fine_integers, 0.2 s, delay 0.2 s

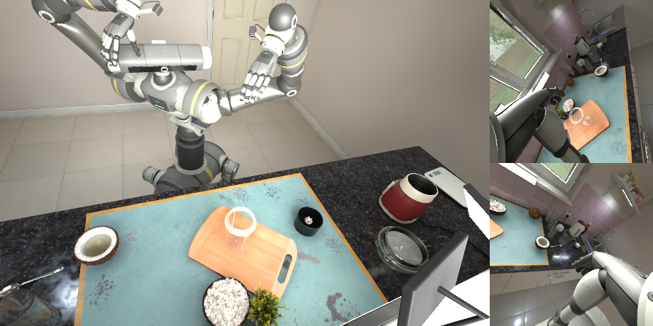R 365 15 433, 0 0 -100, 100 0 0, 81, tips 13 -10 103, 18 89 104, 3 90 105, -11 90 102, -24 88 86. L 300 418 429, 0 0 -100, -100 0 0, 81, tips 12 30 90, 18 -109 92, 3 -107 93, -11 -107 91, -25 -102 74. Camera 897 622 754, -69 -22 -70, -42 90 14
36505,1524,43321,22222,22193,-25,8060,1252,-1036,10329,1775,8900,10427,330,8963,10528,-1055,8991,10218,-2367,8785,8576,30017,41842,42882,-22204,22200,-24,8060,1236,3005,9015,1764,-10915,9176,324,-10743,9302,-1065,-10747,9100,-2517,-10200,7381

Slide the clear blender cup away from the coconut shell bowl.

36519,1538,43295,22222,22197,-30,8060,1252,-1034,10330,1776,8898,10428,330,8961,10529,-1056,8989,10218,-2367,8783,8577,30964,42239,41962,-22685,21711,-20,8060,1295,2492,9536,1764,-9755,9923,322,-10227,9777,-1069,-10025,9568,-2367,-9670,7978
